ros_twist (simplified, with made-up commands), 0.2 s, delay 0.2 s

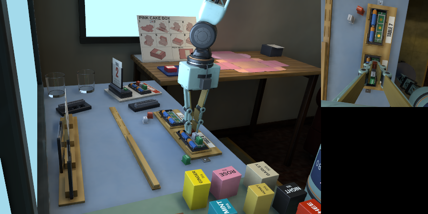R 578 -157 919, 0 0 -100, -95 -32 0, 16. Base. Camera 771 754 1402, -7 -91 -41, -100 5 7

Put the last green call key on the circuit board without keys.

twist: {linear: {x: -0.001, y: 0.001, z: 0.012}, angular: {x: 0.00, y: 0.00, z: 0.00}}
gripper: {position: 0.031}
cmd_vel: {linear: {x: 0.000, y: 0.000}, angular: {z: 0.00}}
